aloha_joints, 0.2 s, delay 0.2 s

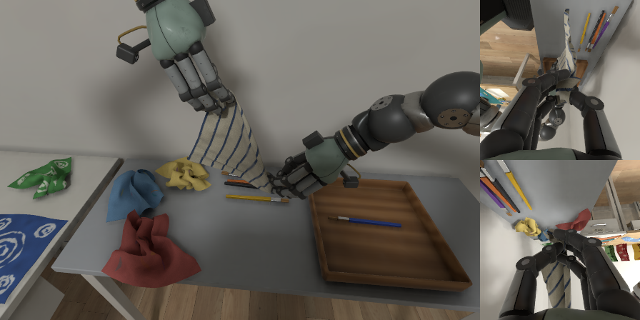R joints 117 51 -110 117 -37 29 -7, 488 -45 189, 0 71 -71, -100 0 0, 0, tips 0 -3 143, 23 -1 144, 0 12 148, -23 -2 144. L joints 146 33 -111 97 -65 56 -12, 484 77 375, -1 -41 -91, 100 -1 0, 0, tips 0 5 145, 23 6 144, 0 -10 150, -23 4 144. Torso joints 616. Base. Camera 139 7 551, 75 7 -65, 9 -100 0
[2.540, 0.580, -1.946, 1.700, -1.137, 0.983, -0.213, 0.00, 0.000, 0.005, 0.145, 0.023, 0.006, 0.144, 0.000, -0.010, 0.150, -0.023, 0.004, 0.144, 2.037, 0.893, -1.921, 2.048, -0.646, 0.500, -0.129, 0.00, 0.000, -0.003, 0.143, 0.023, -0.001, 0.144, 0.000, 0.012, 0.148, -0.023, -0.002, 0.144, 0.616, 0.000, 0.000, 0.000]

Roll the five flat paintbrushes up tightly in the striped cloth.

[2.542, 0.583, -1.948, 1.700, -1.138, 0.984, -0.216, 0.00, 0.000, -0.007, 0.138, 0.023, 0.006, 0.143, 0.000, 0.005, 0.143, -0.023, 0.005, 0.144, 2.036, 0.891, -1.922, 2.048, -0.646, 0.498, -0.129, 0.00, 0.000, 0.005, 0.139, 0.023, -0.001, 0.144, 0.000, 0.000, 0.143, -0.023, -0.001, 0.144, 0.616, 0.000, 0.000, 0.000]
